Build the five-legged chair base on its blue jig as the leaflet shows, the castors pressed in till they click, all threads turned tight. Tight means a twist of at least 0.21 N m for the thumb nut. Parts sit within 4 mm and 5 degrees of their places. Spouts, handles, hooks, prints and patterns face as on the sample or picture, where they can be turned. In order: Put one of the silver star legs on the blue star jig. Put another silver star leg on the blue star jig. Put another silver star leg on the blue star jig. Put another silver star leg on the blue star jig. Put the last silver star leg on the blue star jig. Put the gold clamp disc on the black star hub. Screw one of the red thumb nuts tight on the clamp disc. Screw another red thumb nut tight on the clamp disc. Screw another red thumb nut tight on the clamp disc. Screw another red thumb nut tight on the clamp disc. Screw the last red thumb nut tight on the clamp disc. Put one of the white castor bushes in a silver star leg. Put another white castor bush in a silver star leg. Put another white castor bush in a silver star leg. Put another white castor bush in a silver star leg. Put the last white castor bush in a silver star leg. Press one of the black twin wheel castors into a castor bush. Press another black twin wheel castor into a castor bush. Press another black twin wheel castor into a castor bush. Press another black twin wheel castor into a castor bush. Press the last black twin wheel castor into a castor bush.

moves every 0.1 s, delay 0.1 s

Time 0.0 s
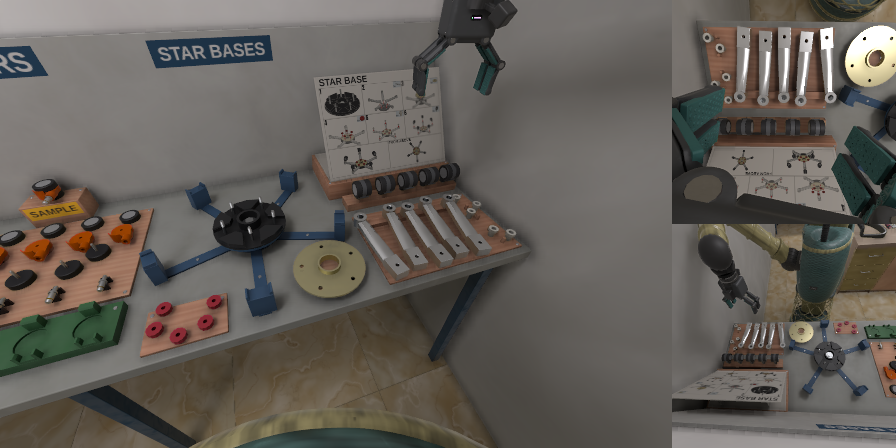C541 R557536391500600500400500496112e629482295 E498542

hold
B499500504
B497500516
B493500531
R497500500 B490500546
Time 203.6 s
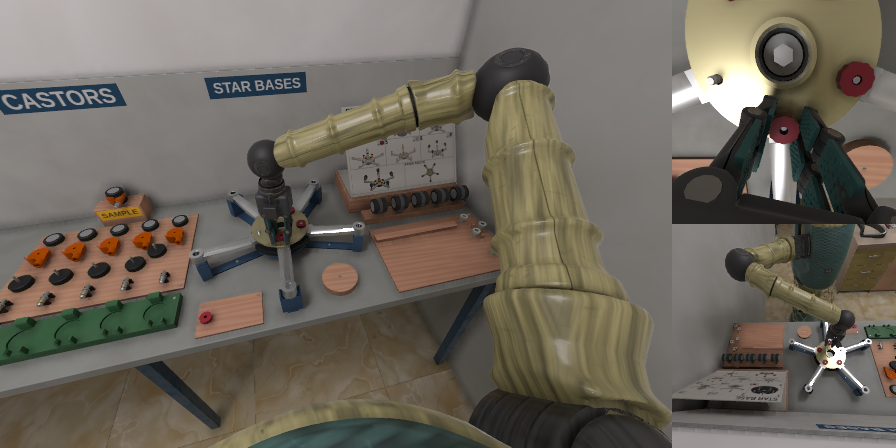C541 R464628388500600500597500476026e576529376 E476542

R501498500501552500500e496485495
R501498500501551500500
R501498499501551500500e495485495
R501498499501552500500
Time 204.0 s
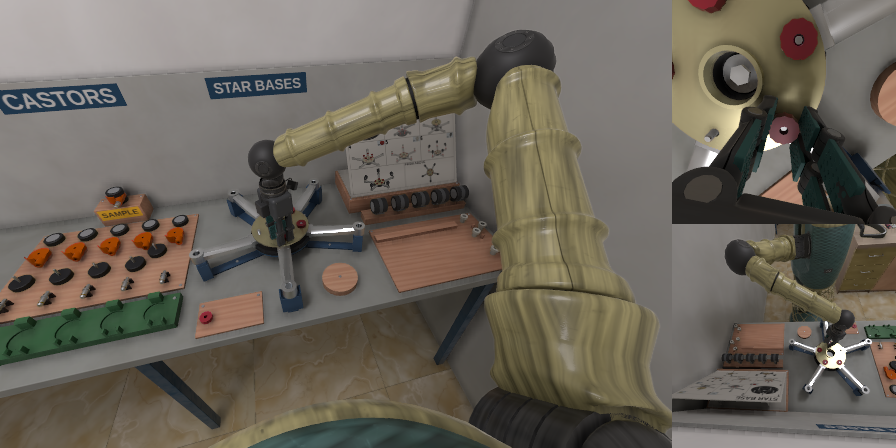C541 R464628388500600500559500419026e574524374 E476542

R501498499500551500500e494484494
R501498499500552500500e493485494
R501497498501552500500e492483493
R501497498500551500500
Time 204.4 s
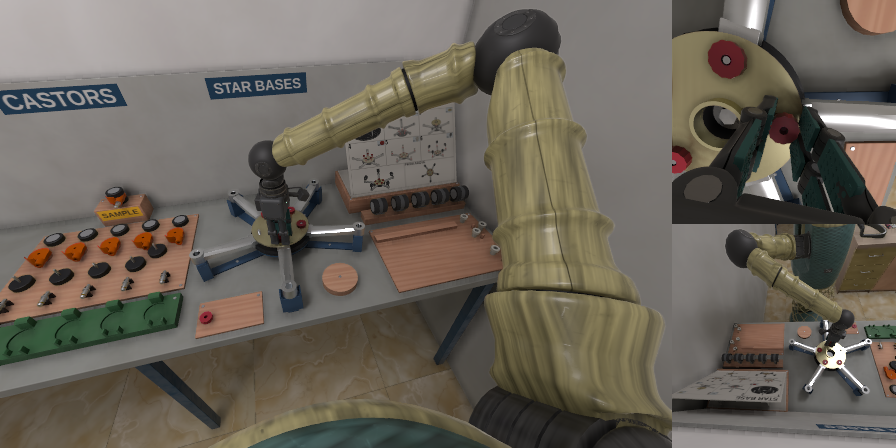C541 R464629388500600500475500403026e570516371 E476542

R501497498500551500500e489481491
R501497498500551500500
R500497498500553500500e486479490
R500497497500554500500e485480490
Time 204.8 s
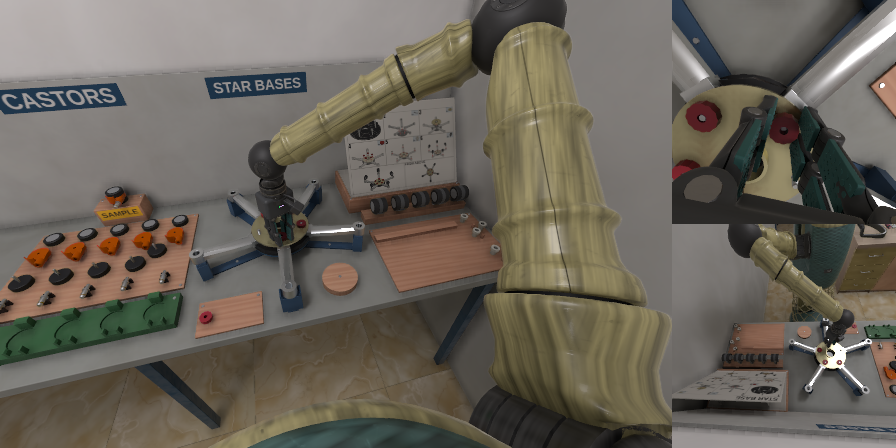C541 R464628388499600500419500442026e566510368 E476542

R500497497500554500500
R500497497500553500500e481477486
R499497497500554500500
R499497497500555500500e476476483
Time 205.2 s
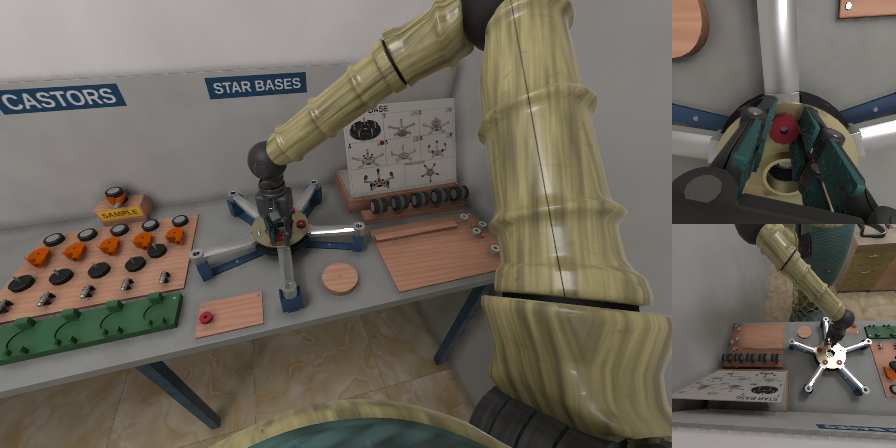C541 R464629388500600500405500531026e556498362 E476542

R499497498500554500500
R499497498500553500500e474477481
R498497498500554500500
R498497499500546501500e475481482
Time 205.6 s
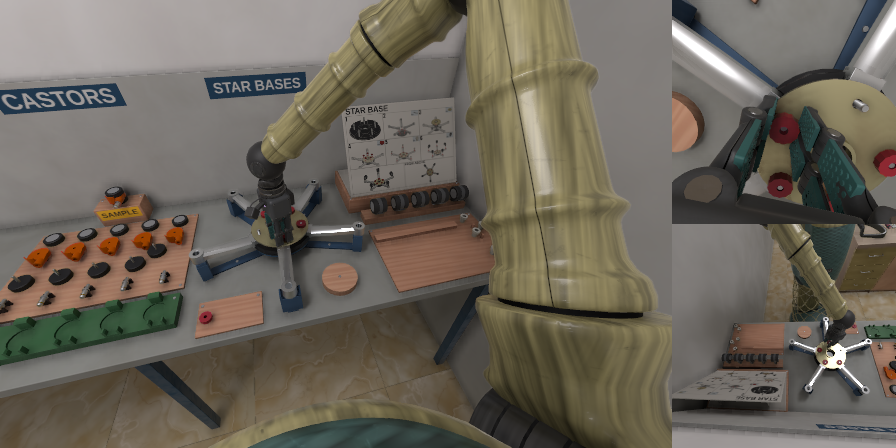C541 R464629388500600500449500586026e547490356 E476542

R498497499500525500500
hold
hold
R498497498500499501514
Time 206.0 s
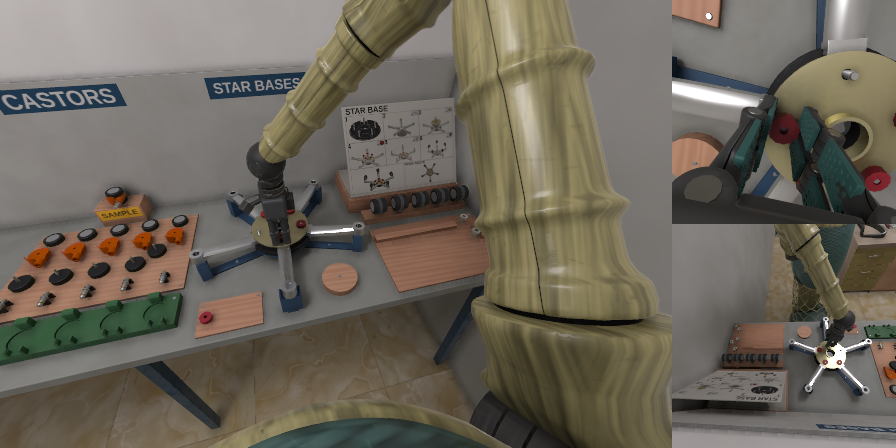C541 R463629388501600500479500598026e540486352 E476542

hold
R498497498500500500500
R500498499
R500500500500499500500
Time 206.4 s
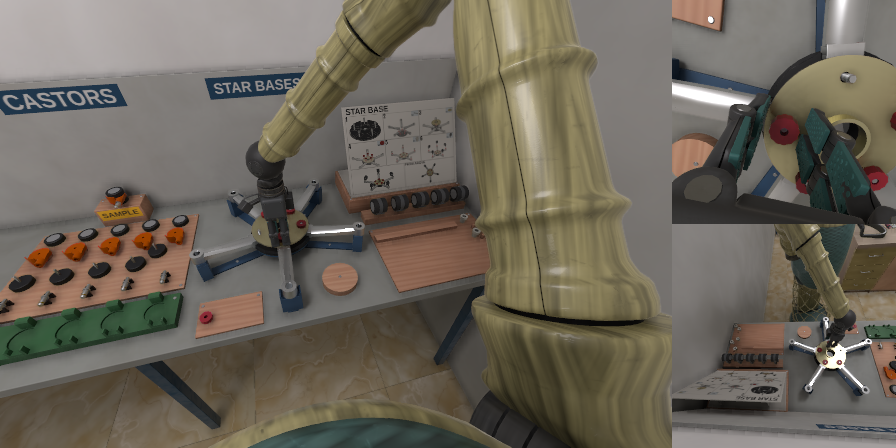C541 R463628388500600500479500598040e540486352 E476542

R501497501500493500500
R502494500500485500500
R502495500500471500500e523511512
R501498500499456499500e529520519
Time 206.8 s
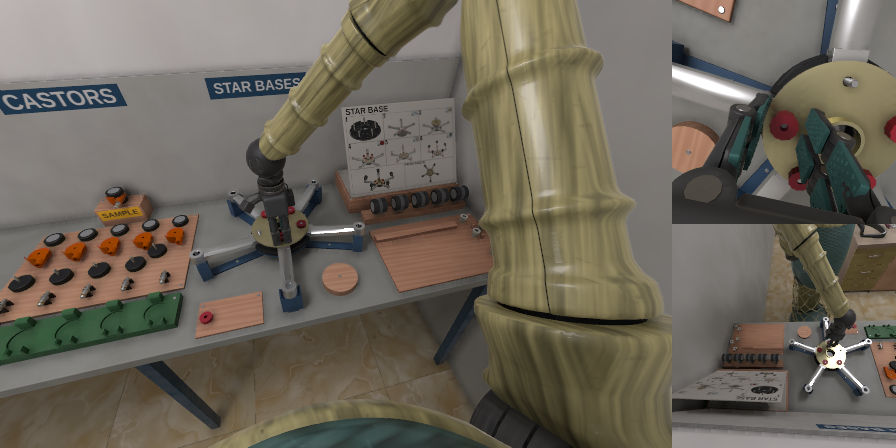C541 R464626388500600500455500589040e546488354 E476542

R500501501499449499500
R499501500500446500500e527524519
R499499498500447500500
R500499499499447500500e523524516
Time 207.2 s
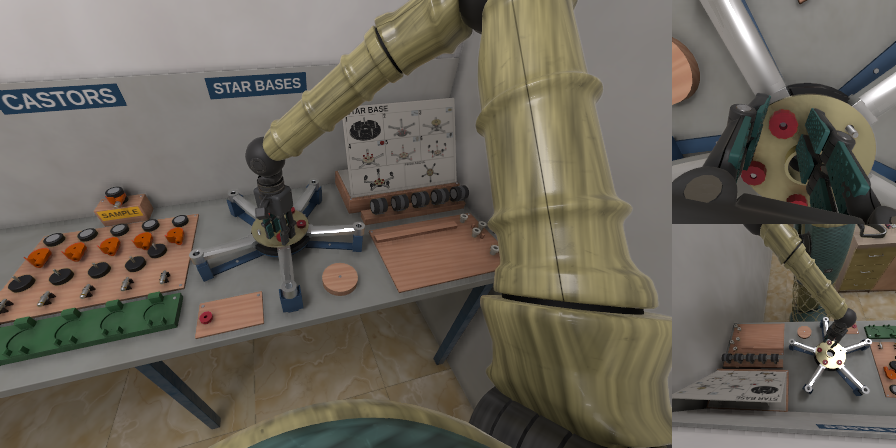C541 R464626388501600500405501530040e557497362 E476542

R500500500499446500500
R500501500500447500500e519524513
R499500500500447500500
R500500500500447500500e515522511
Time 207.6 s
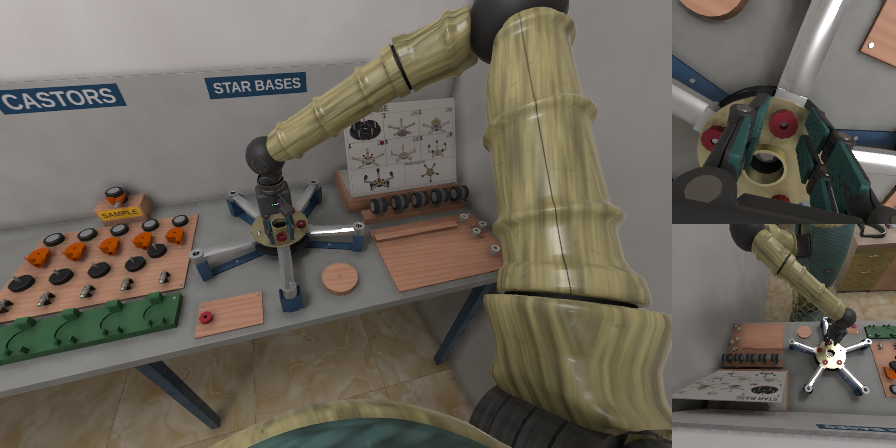C541 R464626388501600500409501459040e563505366 E476542

R499500500500447500500
R500500499499446500500e513520509
R499500499499447500500
R500500500500449500500e510518507
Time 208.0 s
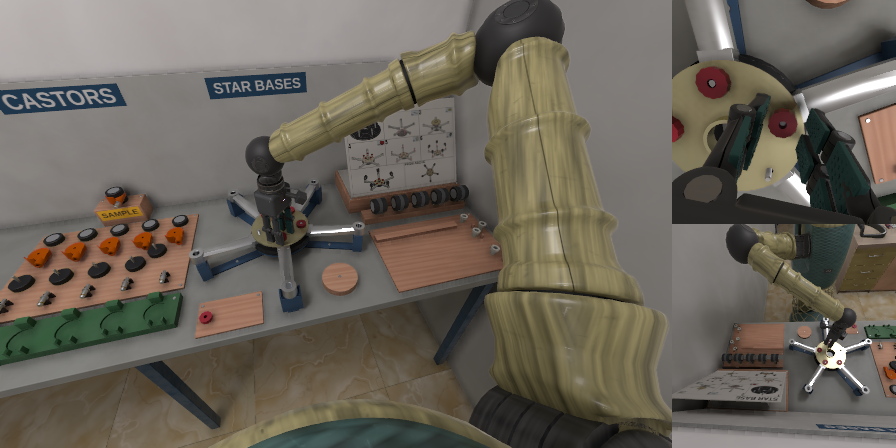C541 R464626388501600500467500406040e569514371 E476542

R500500499500449500500
R500500499499450500500e508516506
R499500500499449500500
R499500500500449501500e507514505
